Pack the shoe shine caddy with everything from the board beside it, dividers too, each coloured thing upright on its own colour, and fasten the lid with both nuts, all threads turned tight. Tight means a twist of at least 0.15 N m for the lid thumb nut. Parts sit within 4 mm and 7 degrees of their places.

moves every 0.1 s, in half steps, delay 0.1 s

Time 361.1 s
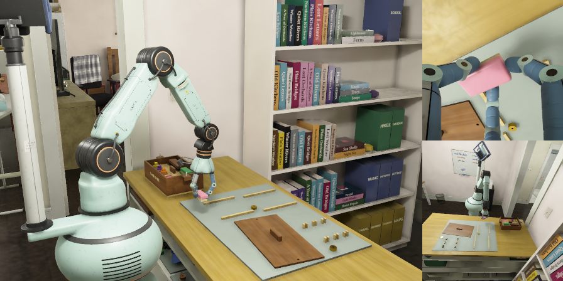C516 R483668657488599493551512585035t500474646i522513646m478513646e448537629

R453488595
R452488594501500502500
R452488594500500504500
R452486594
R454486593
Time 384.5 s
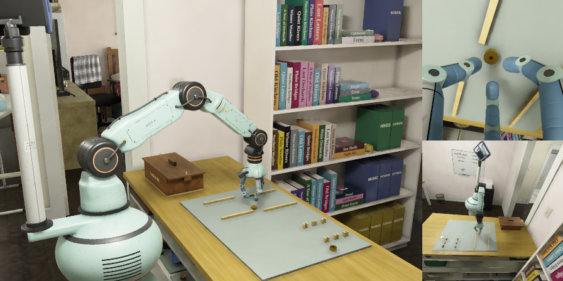C516 R542680663500600500472500596031t500476647i520511646m480511647e478569630

R500518500
hold
hold
hold
R500514500
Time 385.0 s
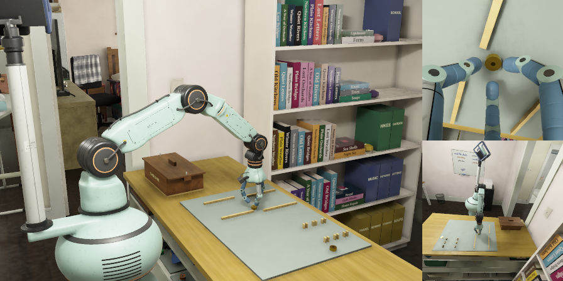C516 R542682663501600500473500596031t500476647i520511646m480511647e479570630

R498528501
R498532501
R500526500
R500516500
hold
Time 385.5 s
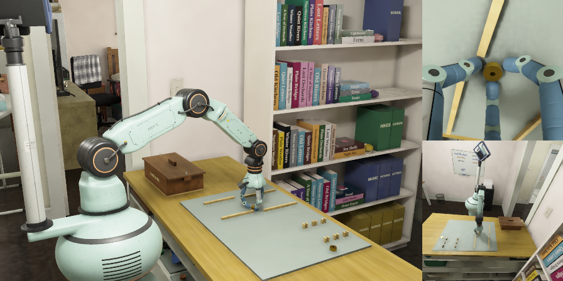C516 R542688663501600500473500596031t500476647i520511646m480511647e480574631

R500500500
Rt500506500i496498500m505498500
hold
Rt500506500i496498500m505497500
Rt500506500i496498500m505497500
Rt500501500i496498500m501499500
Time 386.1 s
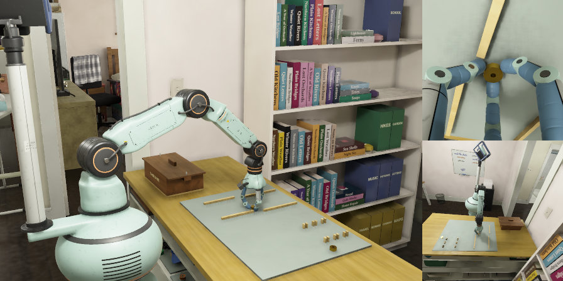C516 R542688663501600500473500596021t500482648i517510647m484510648e480574631

Rt500503499i498499499m503498499
Rt500506497i494496497m507496496
Rt500509496i491495495m511493494
Rt500507496i492496496m509494495
Rt500507497
hold
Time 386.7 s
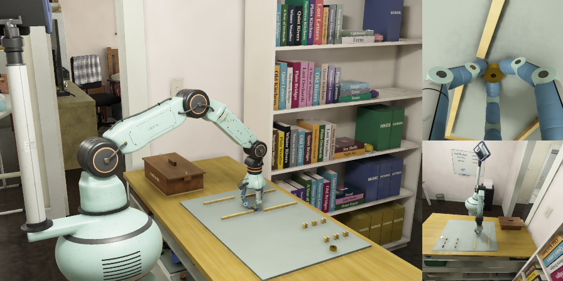C516 R542689663501600500473500596019t500483647i516509646m485509647e480574631

hold
R488474508500494500500
R471452517500486500500
R445450533500476500500
R424460545500468500500
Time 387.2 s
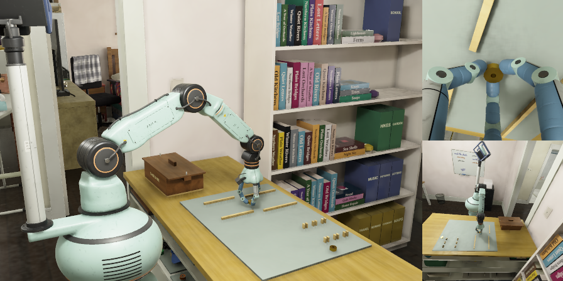C516 R536681667501600500463500593019t500483647i516509646m485509647e475566632

R414464553500462500500
R412464554501462502500
R413466552499464503500
R415466551500462500500
R414464553500462500500
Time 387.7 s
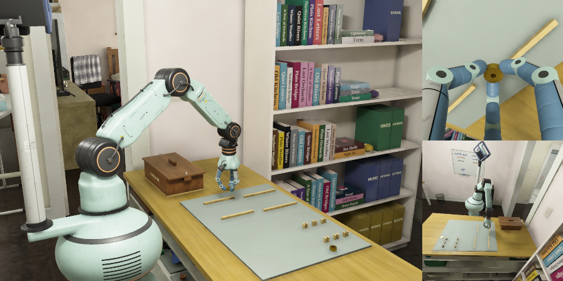C516 R512672681501600501433500574019t500483647i516509646m485509647e459554638

R412464554500462500500
R415466551501464502500
R413464552501462502500
R416466553498462501500
R414466553498462501500
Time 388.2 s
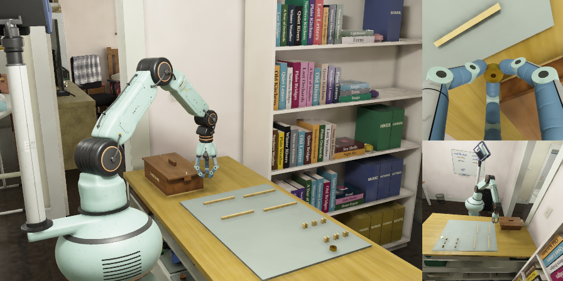C516 R488662696501600501411501546019t500483647i516509646m485509647e444546642

R418466552501466502500
R424472545501468502500
R445496533500476500500
R468522521500486500500
R486522508501494502500
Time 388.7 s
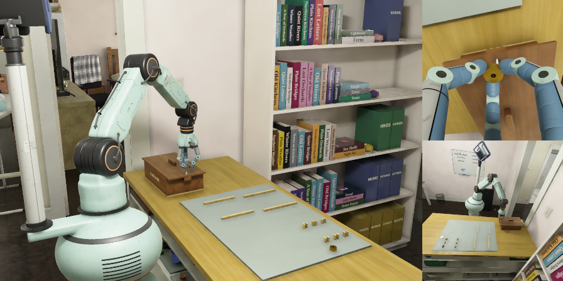C516 R471660707501600501402501522019t500483647i516509646m485509647e435545646

R495508502
hold
hold
R502500499
hold
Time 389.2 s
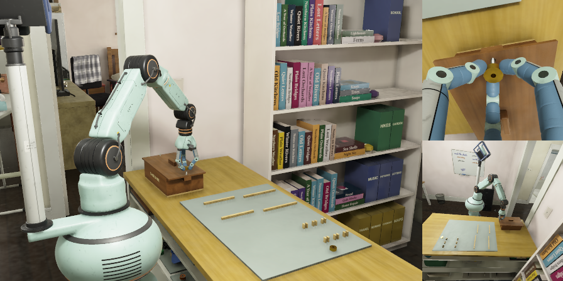C516 R471660707500600501402500522019t500483647i516509646m485509647e435545646

R501502497
R499504498
R500506500
R500508500
R500508500
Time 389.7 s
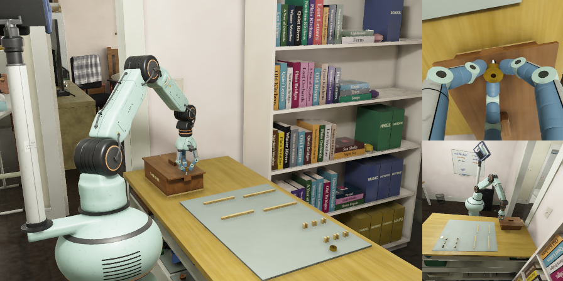C516 R471661706500600501402500522019t500483647i516509646m485509647e435546647

R500506500
R500506500
R500506500
R500506500
R500506500
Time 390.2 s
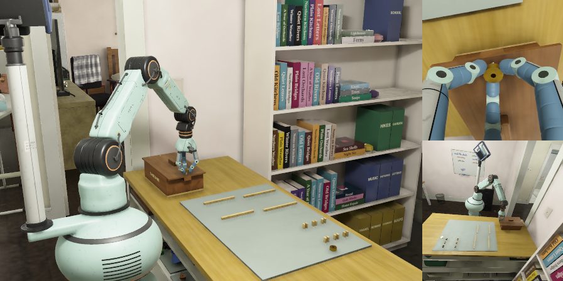C516 R471663706500600501402500522019t500483647i516509646m485509647e436547647

R500508500
R500508500
R500506500
R500506500
R500498500i492496496m510495495
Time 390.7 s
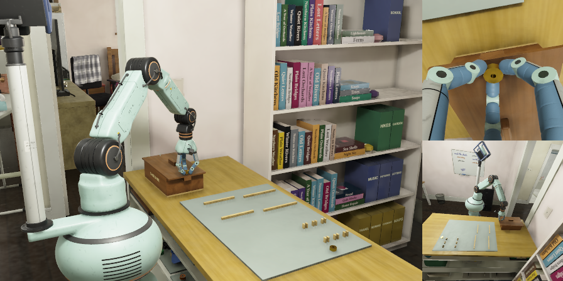C516 R471665707500600501402500522019t500483647i515509646m485509647e436548648

hold
hold
Rm510494495
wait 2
R499500498500544500500
R499500498500588500500t500506497i493497497m509495496
R499498498500604500500i492497496
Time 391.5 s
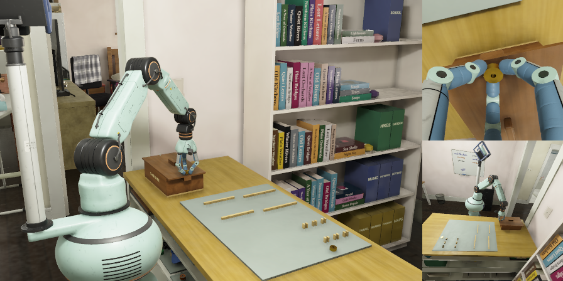C516 R471664707500600501410500543019t500483647i515509646m485509647e436547648

R499498498500606500500t500507497i491497496m510494495
R499500498500604500500t500508496i490496495m512492494
R499500498501604502500i489495495m512492493
R500498500501606502500
R500498500500606500500m512492494
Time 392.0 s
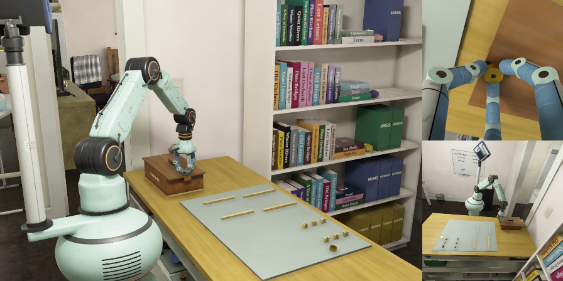C516 R470664706500600501496499600019t500484646i516509646m485510647e436547648

R498498501500608500500
R498498501500606500500
R500498500500606500500
R500498500500606500500
R500498500501608502500
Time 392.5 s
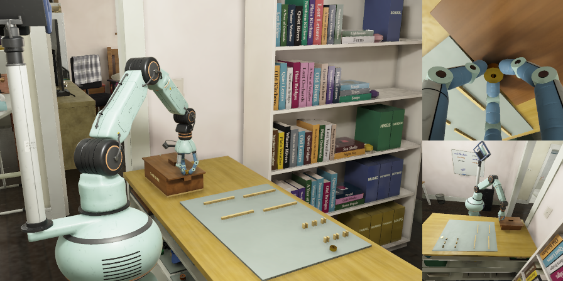C516 R470664706501600500576499565019t500484646i516509646m485509647e435547648

R500498500501606502500
R500498500500606500500
R500498500500606500500i488497495
R500498500500606500500
R500498500500606500500
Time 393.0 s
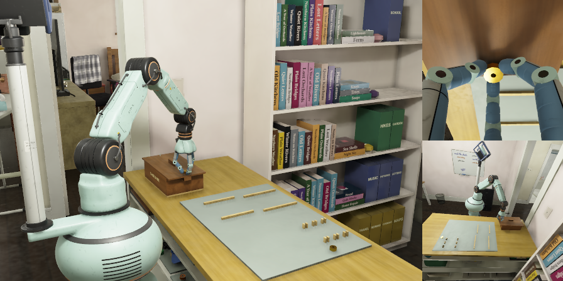C516 R470664707500600501593500463019t500483646i516509646m485509647e436548648

R500498500500606500500
R500498500500606500500
R500498500500608500500
R502498499500606500500t500506497i491497496m509494495
R502498499500604500500t500502500i497499499m503498499
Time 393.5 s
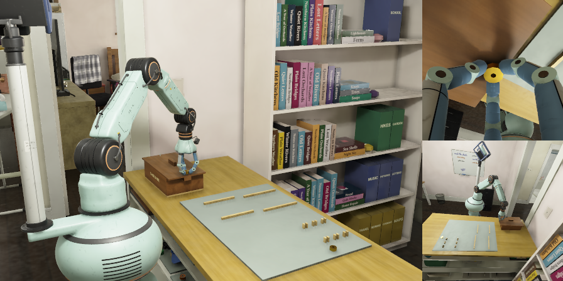C516 R470664707500600501528501404019t500483646i515509646m485509647e436548648

R500498500500598500500t500499500i501501500m499501500
R500498500500558500500t500497500i503502500m497502500
R500500500500508500500t500495500i504503500m496502500
R499500498500454500500t500496500
R499500498500412500500i502501500m497501500
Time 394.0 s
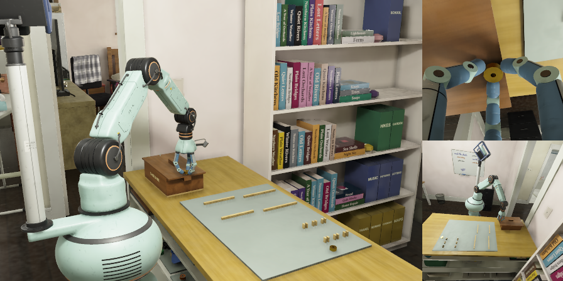C516 R470664707500600501481501402027t500479647i519511646m482511647e436548648

R500500500500394500500t500499500
R500500500500392500500t500499500
R500500500500392500500
R500500500500390500500
R500500500500390500500
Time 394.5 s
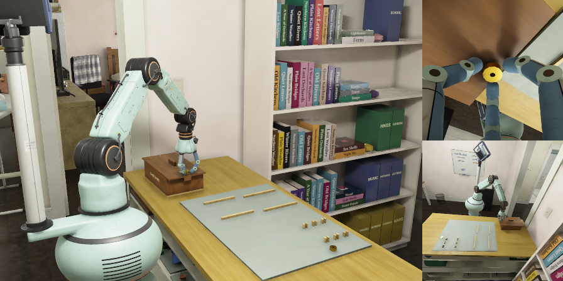C516 R470664707500600500571500430030t500477647i520511646m480512647e436548648

R500500500500390500500
R500500500500390500500
R500500500500392500500
R500500500500390500500
R500500500500392500500
